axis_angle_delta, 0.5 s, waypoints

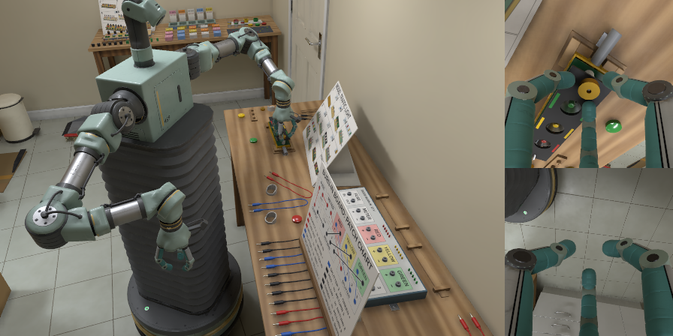R 302 -384 107, -2 -2 -100, 29 -96 1, 35, tips 0 -25 147, 22 13 147, -22 13 147. L 348 446 71, 0 0 -100, 6 -100 0, 37, tips 0 26 147, 23 -13 146, -24 -13 147. Base. Camera 838 -1031 1016, -33 74 -58, 93 37 -4

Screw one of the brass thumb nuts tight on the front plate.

right position: 0.0 0.0 0.0; gripper: 3.5; index: 0.0 0.0 0.0; middle: 0.0 0.0 0.0
left position: 0.3 0.0 0.0; gripper: 2.2; thumb: 0.0 -0.9 0.0; index: -0.6 0.3 0.0; middle: 0.8 0.4 0.0
base: 0.0 0.0 0.0
